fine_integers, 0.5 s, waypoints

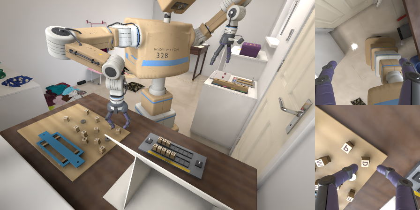R 260 -397 799, 0 0 -100, 54 84 0, 38, tips 0 -28 146, 0 27 147. L 308 200 1090, 0 0 -100, 0 -100 0, 126, tips 0 75 146, 0 -74 147. Base. Camera 802 -575 1292, -68 50 -54, 54 84 10
26016,-39708,79947,8765,30152,73,3842,0,-2767,14583,0,2736,14693,30783,20020,108994,-31406,16,-3,12610,0,7456,14602,0,-7403,14656,0,0,0

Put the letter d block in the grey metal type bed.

25654,-40188,79760,9238,30077,-11,3863,0,-2812,14576,0,2726,14686,30828,20047,108967,-31410,13,-19,12610,0,7456,14602,0,-7403,14656,-4,-4,-6
